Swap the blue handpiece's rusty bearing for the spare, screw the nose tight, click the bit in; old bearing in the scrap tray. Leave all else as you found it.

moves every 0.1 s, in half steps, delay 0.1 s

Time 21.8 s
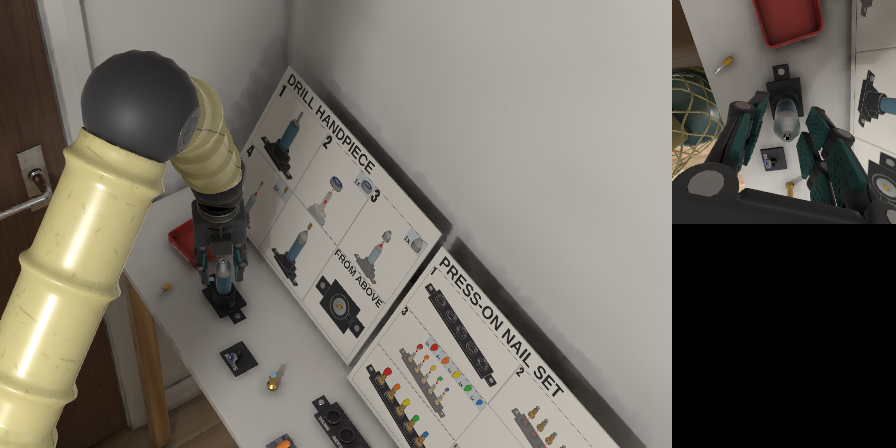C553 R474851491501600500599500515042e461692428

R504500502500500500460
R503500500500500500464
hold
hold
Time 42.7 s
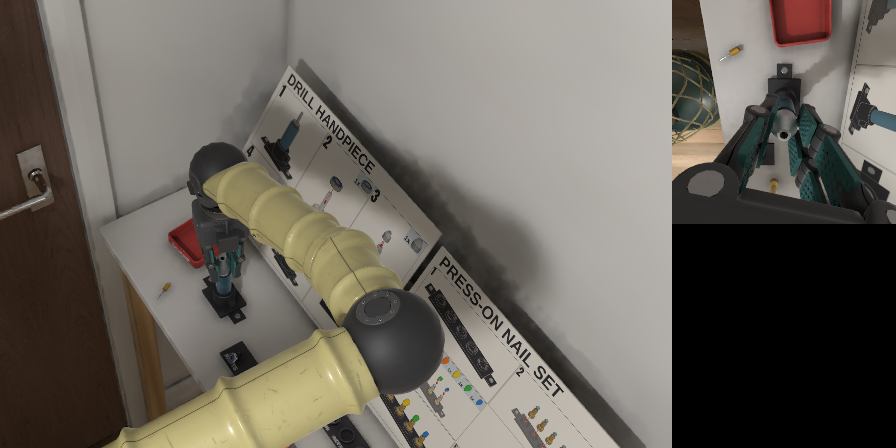C553 R474849491500600500595500531022e529744395

R499458498500510500500
R496448495500514500500
R491454489500520500500
R482472473500532500500
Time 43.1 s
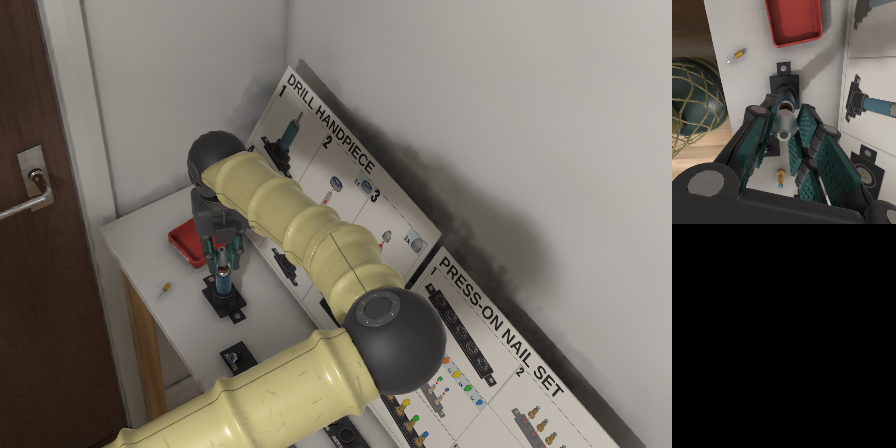C553 R474840490500600501598499520022e528739392

R471496451498544501500
R465518441498554501500
R463538439498556501500
R472564453497548500500
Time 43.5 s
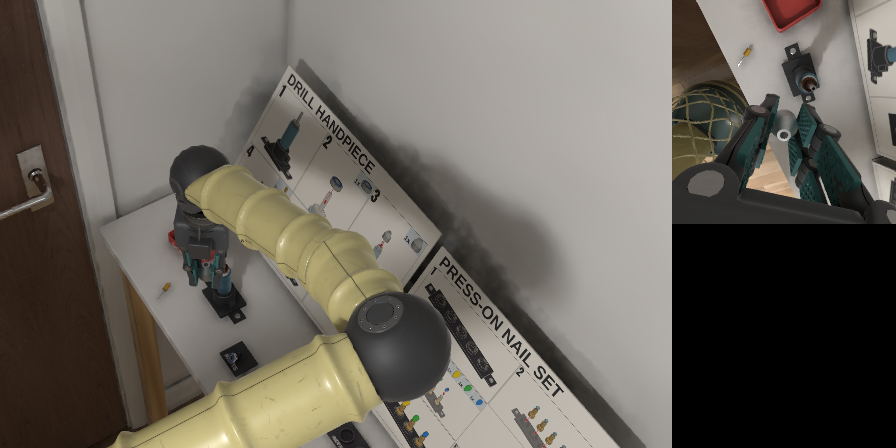C553 R467843478500600500598500483022e529736388

R481582469500538500500
R490596485500526500500
R495598494500518500500
R499580498500512500500
